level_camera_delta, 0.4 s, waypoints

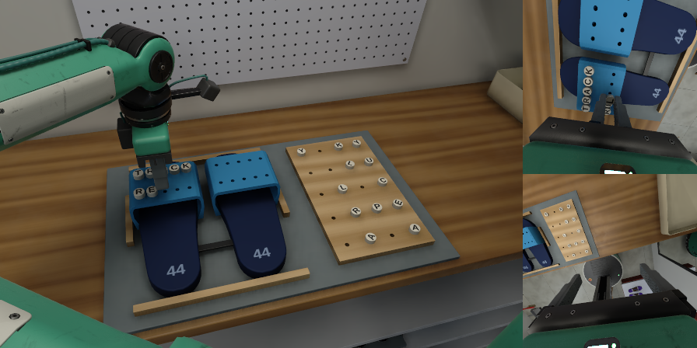R 419 165 484, 0 100 0, 99 0 15, 110. L -151 451 461, 0 100 0, 24 0 -97, 15. Camera 565, 2 69 72, 100 -3 0

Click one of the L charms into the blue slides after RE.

R500500500500500500500 L501507500500500500485
